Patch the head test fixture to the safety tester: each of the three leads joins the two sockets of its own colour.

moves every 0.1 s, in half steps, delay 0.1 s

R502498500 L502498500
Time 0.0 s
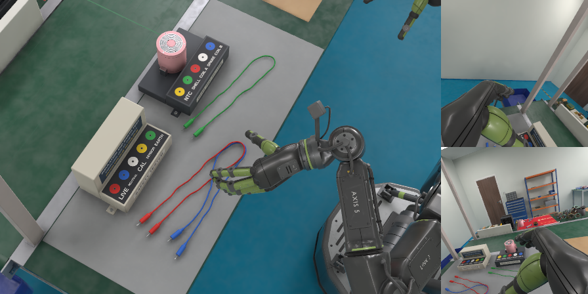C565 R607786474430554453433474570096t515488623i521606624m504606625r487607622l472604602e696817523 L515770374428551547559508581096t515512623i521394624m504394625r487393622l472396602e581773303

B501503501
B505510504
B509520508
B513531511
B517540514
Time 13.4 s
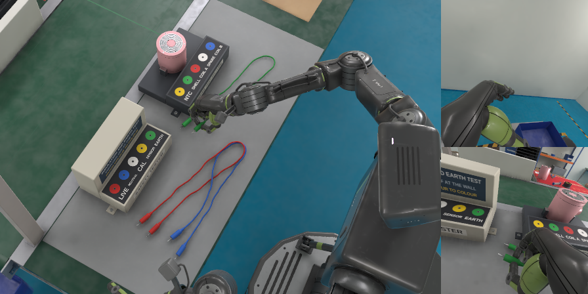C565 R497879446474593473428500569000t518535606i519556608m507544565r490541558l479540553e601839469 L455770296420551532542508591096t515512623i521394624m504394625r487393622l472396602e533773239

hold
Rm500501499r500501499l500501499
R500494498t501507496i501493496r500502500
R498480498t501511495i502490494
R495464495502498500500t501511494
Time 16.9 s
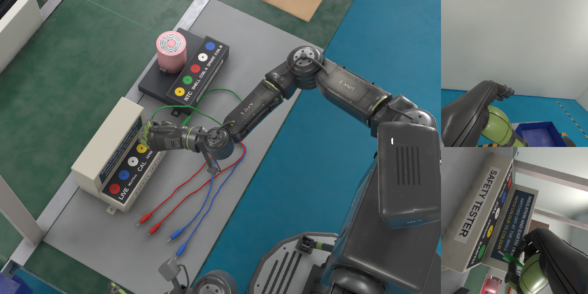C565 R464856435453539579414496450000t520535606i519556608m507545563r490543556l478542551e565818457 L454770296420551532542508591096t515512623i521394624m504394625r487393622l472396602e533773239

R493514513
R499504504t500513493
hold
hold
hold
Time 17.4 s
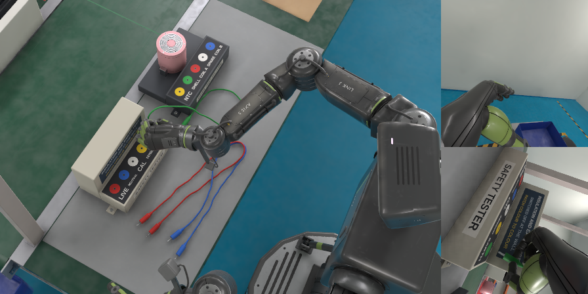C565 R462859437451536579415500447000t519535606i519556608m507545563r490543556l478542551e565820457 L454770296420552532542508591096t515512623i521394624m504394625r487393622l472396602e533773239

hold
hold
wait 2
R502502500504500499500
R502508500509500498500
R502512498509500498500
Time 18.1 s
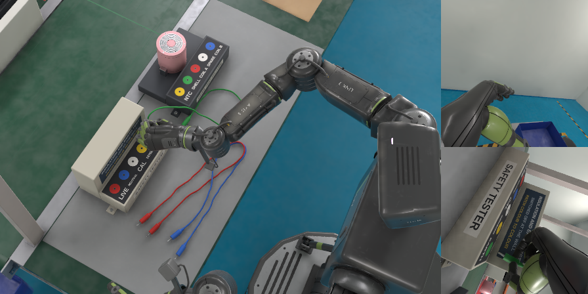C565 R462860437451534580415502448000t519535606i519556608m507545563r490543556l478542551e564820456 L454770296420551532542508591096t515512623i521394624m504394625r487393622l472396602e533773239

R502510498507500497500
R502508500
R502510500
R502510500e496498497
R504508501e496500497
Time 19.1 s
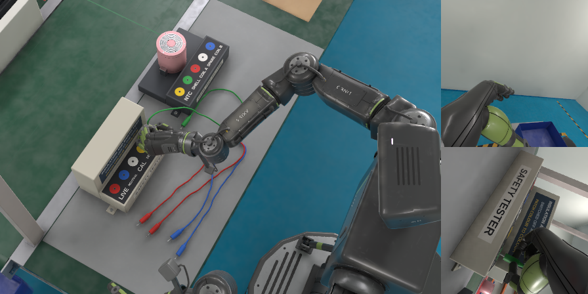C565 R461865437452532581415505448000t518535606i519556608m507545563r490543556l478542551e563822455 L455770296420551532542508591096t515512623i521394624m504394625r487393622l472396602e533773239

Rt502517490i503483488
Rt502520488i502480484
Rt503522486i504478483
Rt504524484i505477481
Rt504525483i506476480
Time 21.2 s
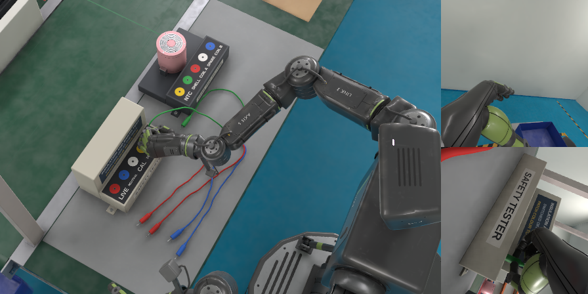C565 R462868437451532581415502447000t517537606i518557609m507545563r490543556l478542551e564825454 L455770296420551532541508591096t515512623i521394624m504394625r487393622l472396602e533773239

R507520506
R505514503
R504508503
R502502500
R502498500
hold
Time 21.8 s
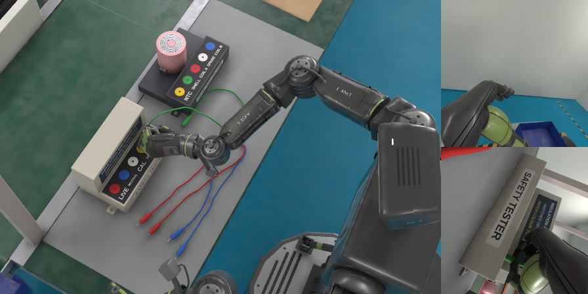C565 R462868437451533581415503448000t517536606i518557609m507545563r490543556l478542551e564825454 L455770296420552532542508591096t515512623i521394624m504394625r487393622l472396602e533773239

R502498500
Rt504524482
hold
Rt502518488i504481487
Rt501507496i502493496
Rt500499500i500501500
Rt500497500i499503500
Rt500495500i499505500
Rt499484501i498518499m500499505r500498504l500498504
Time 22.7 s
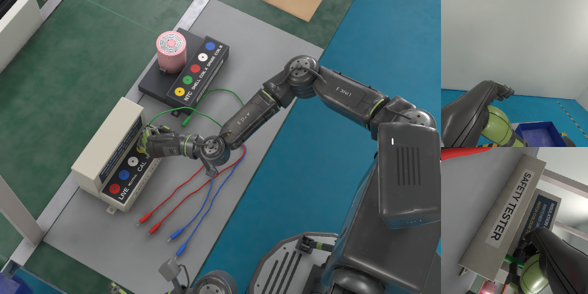C565 R462868436451532581415503448003t517534606i518559609m507545563r490543556l478542551e564824454 L455770296420551532542508591096t515512623i521394624m504394625r487393622l472396602e533773239

Rt497478506i496527506m500498507l500499503
Rt498478514i497530516m500499509r500498507l501498506
Rt499472515i499529514r500500504
Rt501474510i501521508m500501504r500500504l500500503
Rt502483503i502526500r500500502l500500502
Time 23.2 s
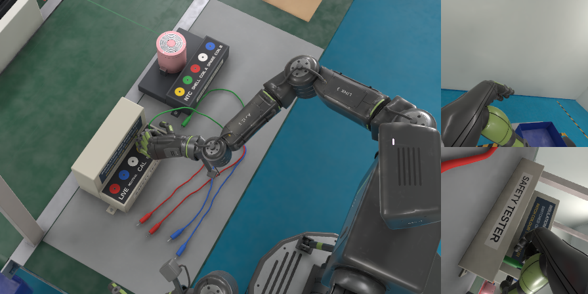C565 R463868435450532581415503447047t515500623i515581625m507543572r490541563l479539557e564824454 L455770296420551532542508591096t515512623i521394624m504394625r487393622l472396602e533773239

Rt500493500i502531494r500500502l500500502
R487504514500504500500t499498500i502532492m500500501r500500502
Ri502533490
Ri503535489r500499501
Rt500499500i503536487
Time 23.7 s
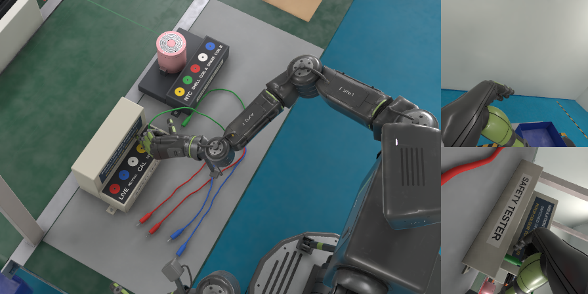C565 R465868435450532580415502447062t515488623i515587628m507544574r490541566l478539559e565825455 L456770296420551532542508591096t515512623i521394624m504394625r487393622l472396602e533773239

Ri503538485
Ri503540484
Ri503541482
Ri503541481
Ri502540480
Ri501538479
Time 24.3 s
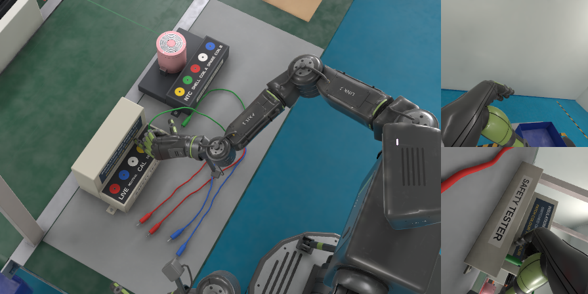C565 R465868435449533580416502446068t515488623i518598626m507544574r490540566l478539559e565825455 L456770296420551532542508591096t515512623i521394624m504394625r487393622l472396602e533773239

hold
hold
Ri496520485
Ri493511490
Ri492506494
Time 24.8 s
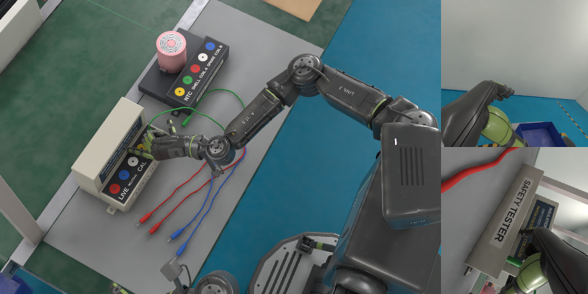C565 R464869435448533579417503444081t515488623i522623615m507544574r490540566l478539559e565825456 L455770296420551532541508591096t515512623i521394624m504394625r487393622l472396602e533773239

Ri491501498
Ri490497500
Ri490494502
Ri492492504
Ri492490504
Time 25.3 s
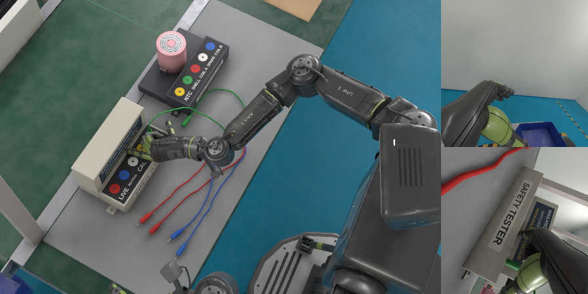C565 R464869433447533578418504443080t515487623i519621617m507544574r490540566l478539559e565825455 L455770295420551532541508591096t515512623i521394624m504394625r487393622l472396602e533773239

R486490526i492487505
Ri491484506
Ri491482507
R488492530i491480507
R490492529i491479507
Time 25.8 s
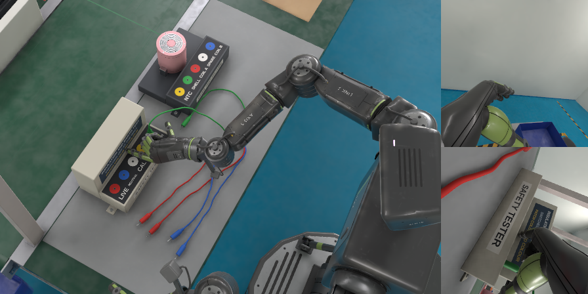C565 R463869432446533578419504442078t515488623i517617619m507544574r490540566l478539559e565824455 L455770295420551532541508591096t515512623i521394624m504394625r487393622l472396602e533773239

R498490518i492478506
R509488506i494479506e489494492
R527486489493516503500i497485503
R543484468485514503500i501500500
R547482473477516503500i503510498
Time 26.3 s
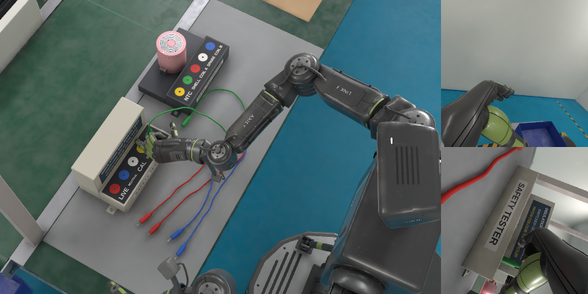C565 R468867431452535580415501448065t515488623i511592627m507544574r490540566l478539559e565824455 L454770297421552532542508591096t515512623i521394624m504394625r487393622l472396602e533773239

R540482486471518504500i504512497
R533484499469518504500i503509498
R530486504469516504500
R529486510469516504500
R529484510469516502500
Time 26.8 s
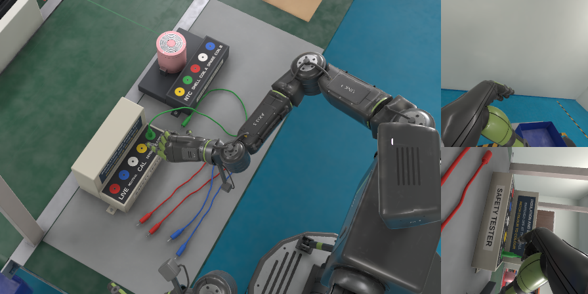C565 R477864428462555574408485464072t515488623i515605624m507544574r490540566l478539559e569827458 L454770296420551532542508591096t515512623i521394624m504394625r487393622l472396602e533773239

R526486512469516502500
R524486511469516502500e519496516
R524486513469516502500
R521488515471516502500
R521492515469516502500
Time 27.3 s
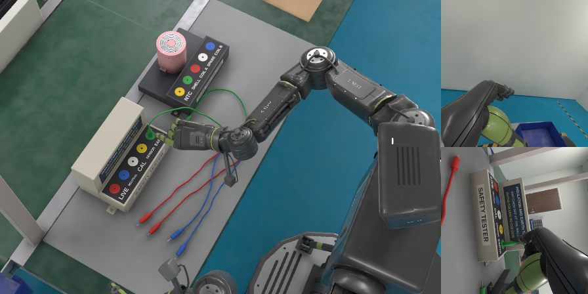C565 R484861431471575559404475484072t515488623i515606624m507544574r490540566l478539559e574827462 L454770296420551532542508591096t515512623i521394624m504394625r487393622l472396602e533773239

R521490515469516500500
R520490512469516500500
R518492514469518500500
R518494514469518500500
R518494514469516500500
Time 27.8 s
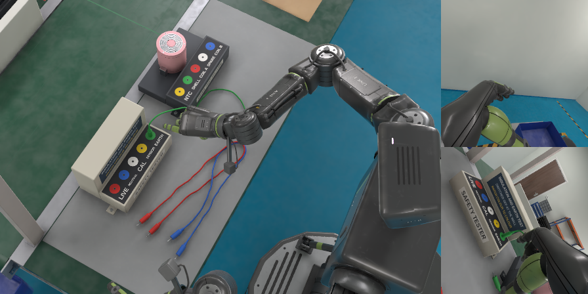C565 R489860434479590539404474507072t515488623i515606624m507544574r490540566l478539559e580828465 L454770296420551532542508591096t515512623i521394624m504394625r487393622l472396602e533773239

R518494514469516500500
R515496515469518500500
R515498515469518500500e518498510
R515498515470518498500
R515498517472518498500
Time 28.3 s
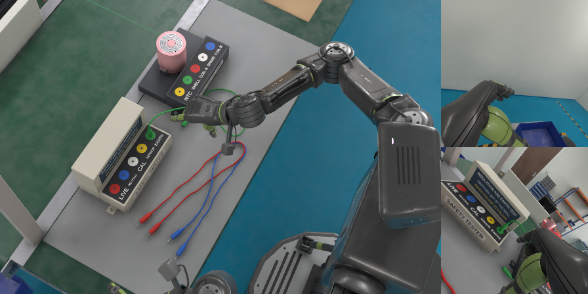C565 R493860437483598514407480530072t515488623i515606624m507544574r490540566l478539559e586829468 L454770296420552532542508591096t515512623i521394624m504394625r487393622l472396602e533773239

R515500517471518500500
R515502515469520500500
R515502515470520498500
R513506517472518498500
R511508517472520498500
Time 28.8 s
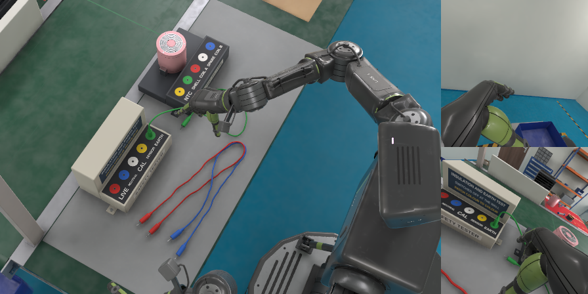C565 R497861440485598489414492550072t515488623i515606624m507544574r490540566l478539559e592830470 L454770296420551532542508591096t515512623i521394624m504394625r487393622l472396602e533773239

R509512514472520498500
R509516516472520498500
R507522516474518499500
R505526515478516499500
R501530513485512501500
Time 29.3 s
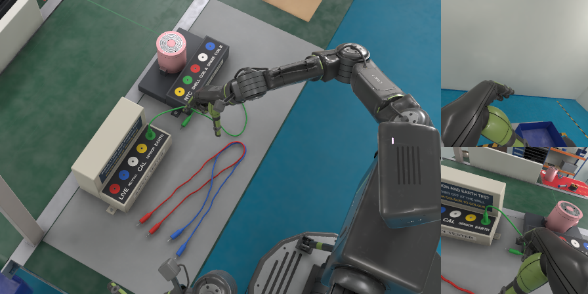C565 R499866443483593467425509565072t515488623i515606624m507544574r490540566l478539559e597833471 L455770296420551532542508591096t515512623i521394624m504394625r487393622l472396602e533773239

R498532510494506501500
R499520504498502500500
hold
hold
hold
R494510511500486502500
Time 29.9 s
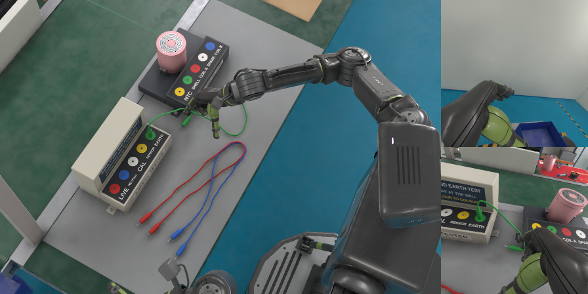C565 R498872445481591463428512568072t515488623i515606624m507544574r490540566l478539559e599836470 L454770296420552532542508591096t515512623i521394624m504394625r487393622l472396602e533773239

R487522522500474502500
R489530522500476502500
R495530515500484502500
R499528506
R499524504500498500500
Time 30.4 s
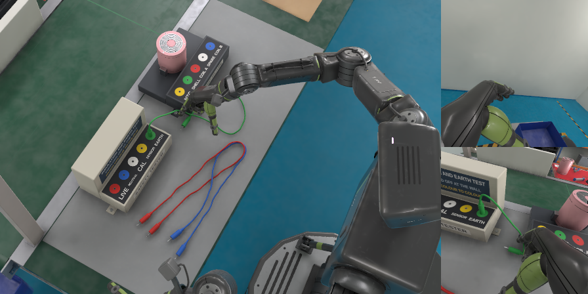C565 R496878448487591460417512555072t515488623i515606624m507543573r490540566l478539559e599836470 L455770296420551532542508591096t515512623i521394624m504394625r487393622l472396602e533773239

R499522504m499501502e500500500
R497516504
hold
hold
Rm500502503
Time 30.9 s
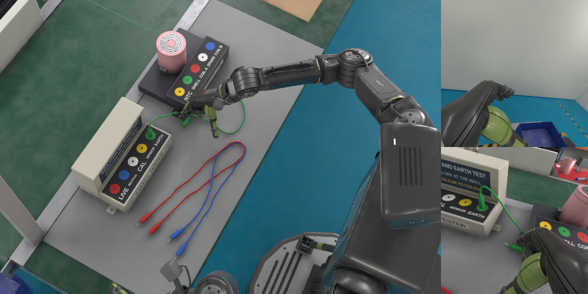C565 R496882448486591461417510554071t515488623i516606624m506542573r490540566l478539559e599837469 L455770296420551532542508591096t515512623i521394624m504394625r487393622l472396602e533773239

Rm500503503
R499504504t499505502i499495502
R506500499t500512502i500488502m500502501
R516496493t500511501m500501501
R528496483t500511499i500487496
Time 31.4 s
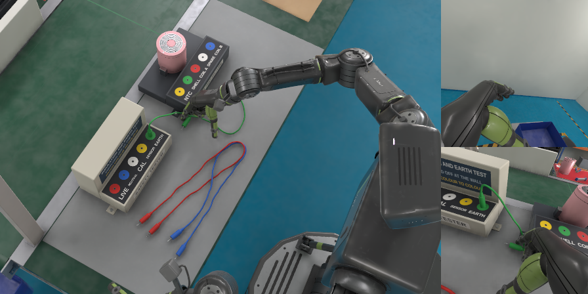C565 R497882448486591461417510554060t515496625i515597626m506544575r490540566l478539559e600837470 L455770296420551532541508591096t515512623i521394624m504394625r487393622l472396602e533773239

R539498478t499510494i499496498
R545498473t499511487i499505500
R545496471t501512484
R540498474t501510487
R533498480t502513493
